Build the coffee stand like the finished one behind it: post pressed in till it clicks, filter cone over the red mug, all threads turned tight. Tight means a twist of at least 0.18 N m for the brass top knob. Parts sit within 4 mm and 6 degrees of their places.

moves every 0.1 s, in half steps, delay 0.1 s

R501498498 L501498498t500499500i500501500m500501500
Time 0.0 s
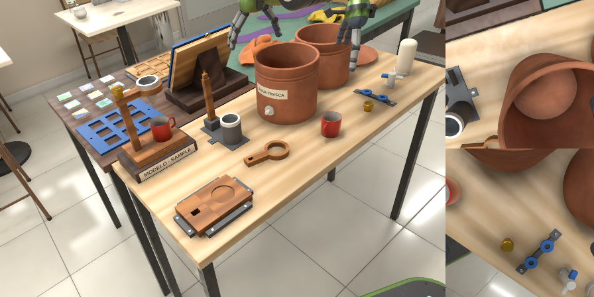C539 R577609484492599509508492599126t500425646i512574647m488574647e632541426 L513597500496599515596500529126t500575645i512426647m488426647e533536407

R509498495501502504500 L498498494504498501500t500491500i500509500m500509500
R518498491501506510500 L494498485511496503500t500488500i500512500m500512500
R535496484501514520500 L489498474521494507500t500489500i500511500m500511500
R552494477504520528500 L483498461530492510500t500489500i500511500m500511500
R572488468505526534500 L474498449542488516500t500489500i500511500m500511500
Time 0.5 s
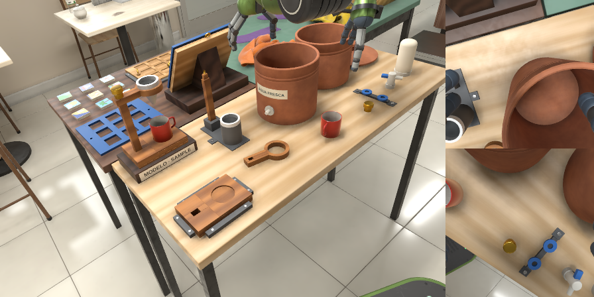C539 R579609484487599509512492599126t500425646i512574647m488574647e636544423 L512597498494598520595500531109t500564646i512438647m488438647e534539402

R587482462506530538500 L466500437551484519500t500489500i500511500m500511500
R599474454506532536500 L459504426561482525500t500489500i500511500m500511500
R610466449505534532500 L453508420566480530500t500489500i500511500m500511500
R618462445501536527500 L452512418567480533500t500489500i500511500m500511500
R620460444500538521500 L451516420566480536500t500489500i500511500m500511500
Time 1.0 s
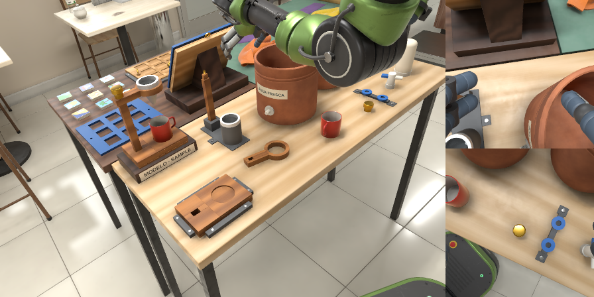C539 R598604475466592519536494593126t500425646i512574647m488574647e656556401 L503597486476581554591499541077t500548646i512454647m488454647e544554374

R616462445500540515500 L455518425561480535500t500489500i500512500m500512500
R612468446501542510500 L457520433555480533500t500495499i500504499m500504499
R595476453502538508500 L463522440547482529500t500482495i500514497m500514497
R573484463502530506500 L465522447541484528500t500495499i500504499m500504499
R544490478502520501500 L468522453537486527500t500483496i500514498m500514498
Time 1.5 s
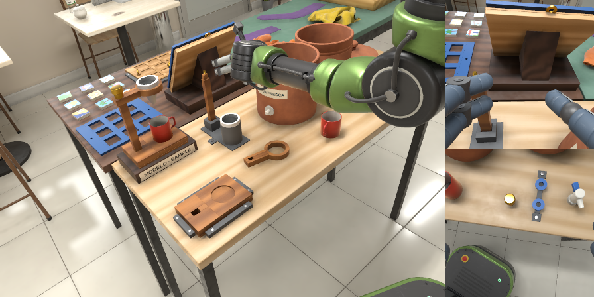C539 R624596463462587532564500577126t500425646i512574647m488574647e664558376 L492601470450539578584499554041t500528644i512470645m488470645e557558352

R522494488 L472520458534488524500t500506502i500497501m500497501
R507498496500504500500 L476514465527490522500
L482510474521492517500
L489504482513494511500t500504501i500497501m500497501
hold
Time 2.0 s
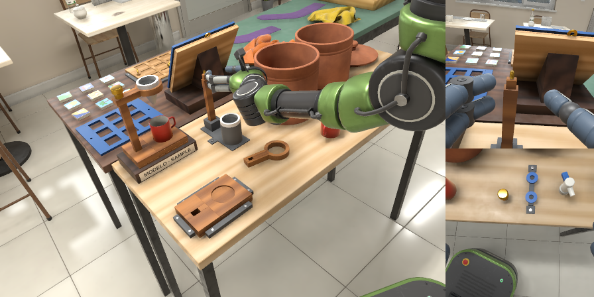C539 R628595462464587534569500573126t500425646i512574647m488574647e664557369 L486604462440513579579500561045t500532645i512470646m488470646e558558350

hold
hold
hold
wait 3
R503498497 L501496498
hold
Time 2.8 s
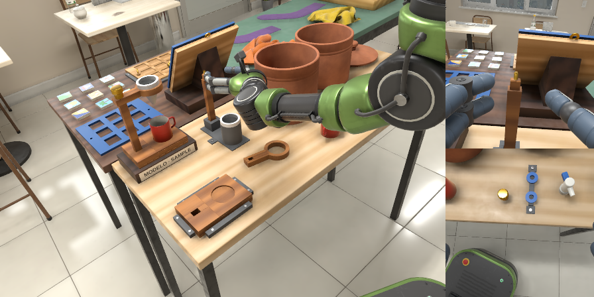C539 R628595462464587534569500573126t500425646i512574647m488574647e664557370 L486604462439511578579500562046t500532645i512469647m488469647e558558350

hold
hold
hold
R499504498 L501504498
R499518498e500518500 L501518498e498518501
R499536498e500536500 L501536498e499536502
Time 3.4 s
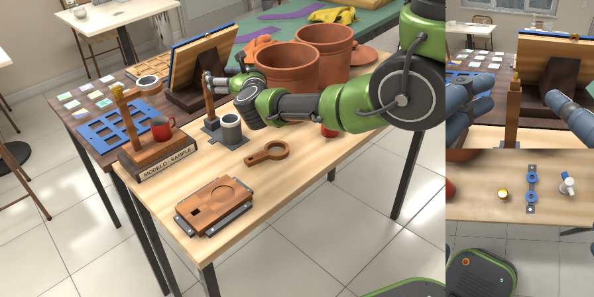C539 R628595461464587534569500573126t500425646i512574647m488574647e664557369 L486604462439511578579500562046t500532645i512469647m488469647e558558350

R501554498e499550498 L502552499e497550503
R501560498e499552498 L500558500e495552505
R501558498e499552498 L500556500e497552503
R501552498e500552500 L501552498e498552501
R501544498e500552500 L501546498e501552498
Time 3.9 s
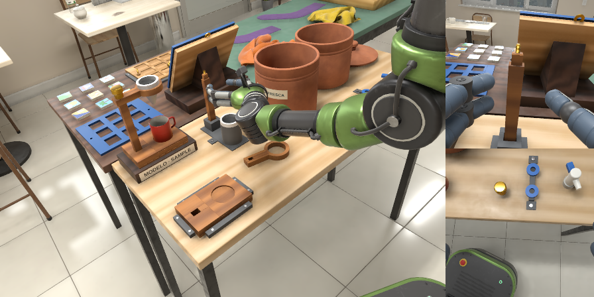C539 R628606461464587534569500573126t500425646i512574647m488574647e664567369 L486615462439511578579500561046t500532645i512469647m488469647e557568351

R501530498e501546502 L501532498e505546495
hold
L501502498
hold
hold
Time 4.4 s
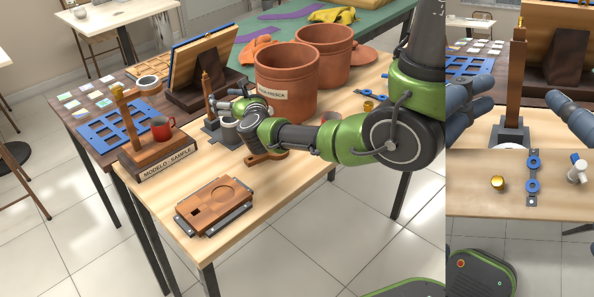C539 R628613461464587534569500573126t500425646i512574647m488574647e664575369 L486621462439511578579500562046t500532645i512469647m488469647e558576350

hold
hold
L486502510t500495500i500505500m500505500
L473504524501498502500
L464504535t500495500i500505500m500505500
R500500500 L465506539t500499500i500501500m500501500
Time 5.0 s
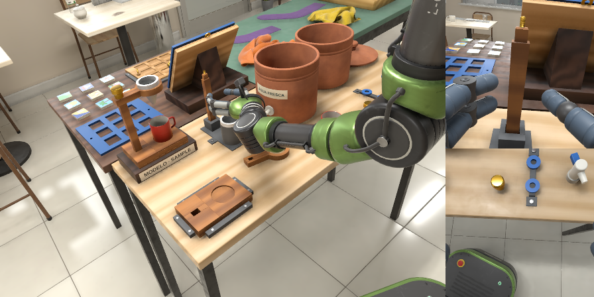C539 R628613461464587534569500573126t500425646i512574647m488574647e664575369 L483622464438510578579500562038t500528645i512473647m488473647e556576352

L468504536t500495499i500504499m500504499
L472504533t500497500i500503500m500503500
L476502527t500494499i500505499m500505499
L482502524t500500501i500501500m500501500
L490500515
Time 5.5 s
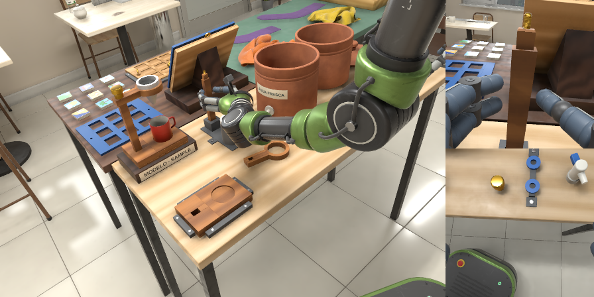C539 R628613461464587534569500573126t500425646i512574647m488574647e664575369 L477623472438510578578500562028t500523645i512477646m488477646e548575361

hold
Lt500501500
Lt500495500i500503501m500503501
Lt500494500i500504501m500504501
Li500504500m500504500
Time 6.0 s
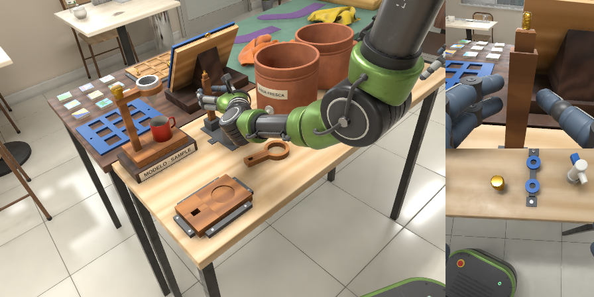C539 R628613461464587534569500573126t500425646i512574647m488574647e664575369 L475623474438510578578500562027t500522646i512478647m488478647e546574363

Lt500494500i500506500m500506500
Lt500498499i500502499m500502499
Lt500493497i500506498m500506498
Lt500487495i500510497m500510497
Lt500484493i500512496m500512496
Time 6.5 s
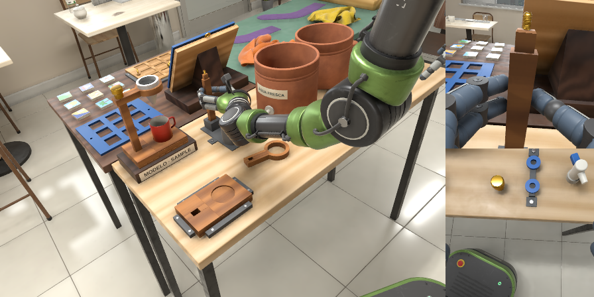C539 R628613461464587534569500573126t500425646i512574647m488574647e664575369 L475623473438510578578500562017t500516645i512483646m488483646e546574363

Lt500485494i500512496m500512496
hold
hold
L499480498
L499460498
L501444496
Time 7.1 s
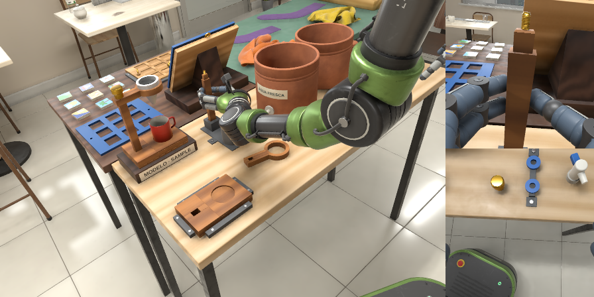C539 R628613461464587534569500573126t500425646i512574647m488574647e664575369 L475622474438510578578500562015t500515644i512483646m488483646e547574363

L502440491
L497444474
L491450453500498500500
L485456423
L484460397500496500500
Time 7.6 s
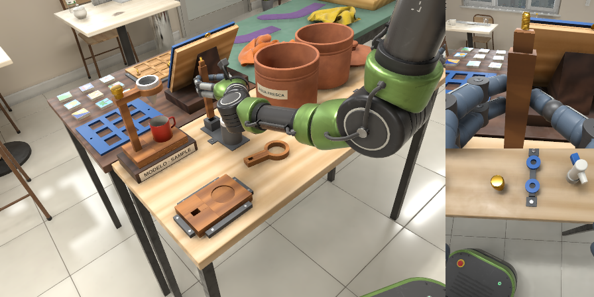C539 R628613461464587534569500573126t500425646i512574647m488574647e664575369 L475611470438511578578500562015t500515644i512483646m488483646e552575357

L483466378
L487474369501496502500
L490484366
L492494365500496500500
L494502365
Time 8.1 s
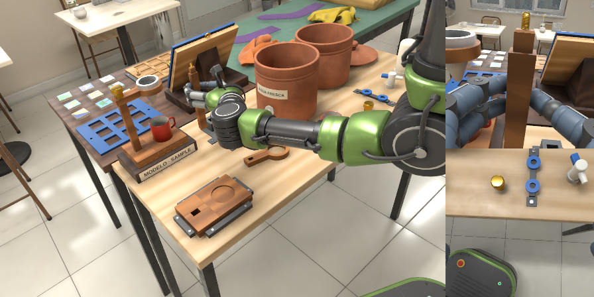C539 R628613461464587534569500573126t500425646i512574647m488574647e664575369 L471604444436511576577501564015t500515644i512483646m488483646e564575347

L494510365500496500500
L496514364
L496518364501496502500
L493520367
L492522372500496500500
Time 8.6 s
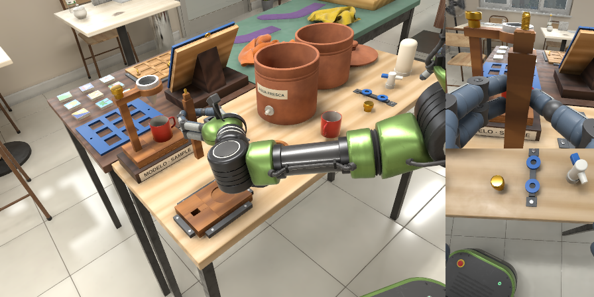C539 R628613461464587534569500573126t500425646i512574647m488574647e664575369 L470606415435511575576501565015t500515644i512483646m488483646e574574348

L490520380
L489516391500496500500t500487495i500513495m500513495
L490512411
L490508434
L496504462
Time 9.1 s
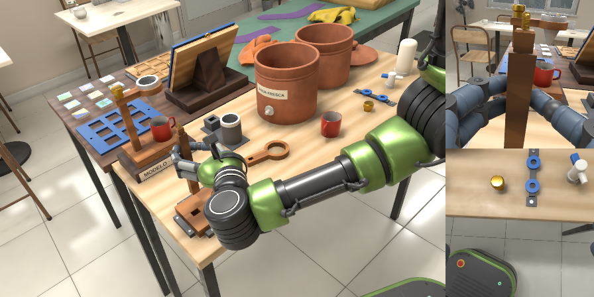C539 R628613461464587534569500573126t500425646i512574647m488574647e664575369 L468610390433511574574501567015t500515644i512483646m488484646e571575353

L497502482
hold
hold
hold
L502508493
L503518487
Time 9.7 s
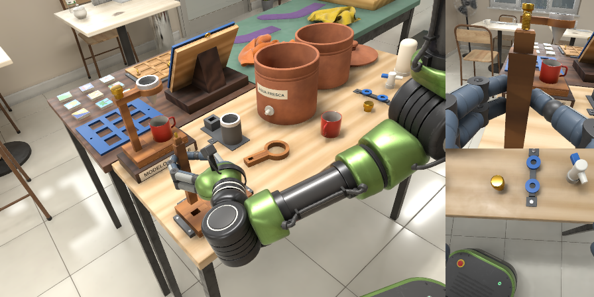C539 R628613461464587534569500573126t500425646i512574647m488574647e664575369 L467611385433511574574501567015t500515645i512484646m488484646e569575354

L503526487
L502528491
L503520495
hold
hold
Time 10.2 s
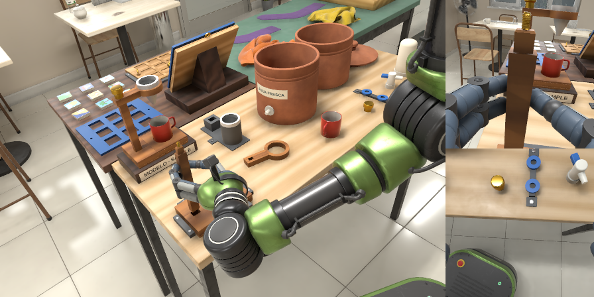C539 R628613461464587534569500573126t500425646i512574647m488574647e664575369 L467616383433511574574501567015t500515645i512484646m488484646e567575353

hold
L499504498
L499508498
L499514498
L500516500
L500518500
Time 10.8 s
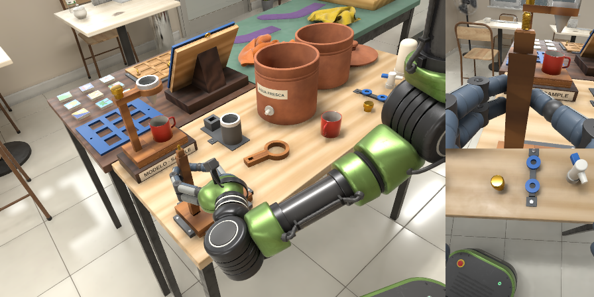C539 R628613461464587534569500573126t500425646i512574647m488574647e664575369 L467617383433511574574501567015t500515645i512484646m488484646e566575353

L502518499
L501514498
hold
hold
L502498499
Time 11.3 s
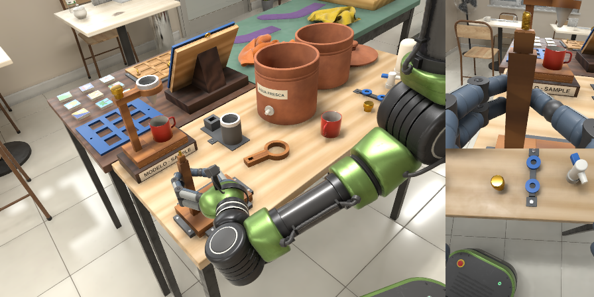C539 R628613461464587534569500573126t500425646i512574647m488574647e664575369 L467621383433511573574501567015t500515645i512484646m488484646e565575353

hold
Lt500484494i500516494m500516494
L502500499t500473486i500525489m500524489
L502504499502498499500t500468481i500529486m500528486
L501508498t500467480i500528485m500528485
L501510498500496500500i500528485
L499512498t500468481
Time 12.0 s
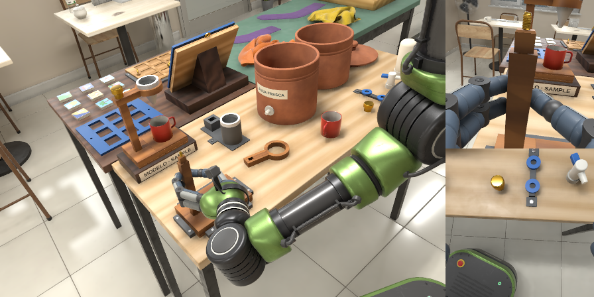C539 R628613461464587534569500573126t500425646i512574647m488574647e664575369 L467622383433511573574501568013t500515644i512484646m488484646e565575353

L502514499
L502518499
L502520499
L500520500t500467479i500528487m500527487
L500518500499500496500
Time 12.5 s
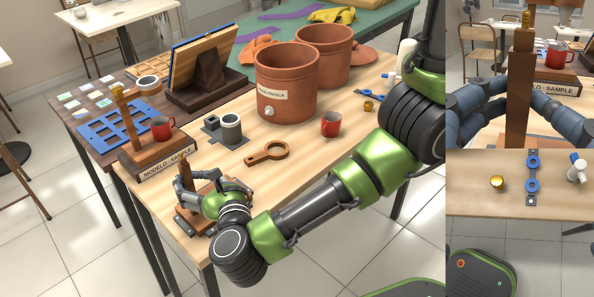C539 R629613461463586534569500573126t500425646i512574647m488574647e664575369 L467623383431509572573502569013t500515644i512484646m488485646e564575352

hold
hold
L500514500t500474486i500522491m500521491
L500508500t500491496i500508497m500508497
L500506500t500501500i500499500m500499500
L500502500t500502500i500498500m500498500
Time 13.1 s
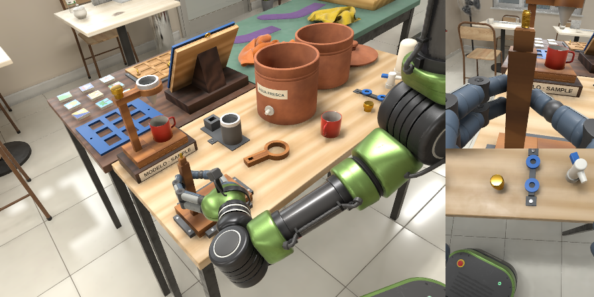C539 R628613461463586534569500573126t500425646i512574647m488574647e664575369 L467623383431510572573501569015t500516644i512484646m488484646e564576353

L500498500t500503500i500497500m500497500
L503494497t500503500i500496500m500497500
L515492486t500509500i500492500m500493500
L527492472499500498500t500508501
L534488466494498493500m500495500
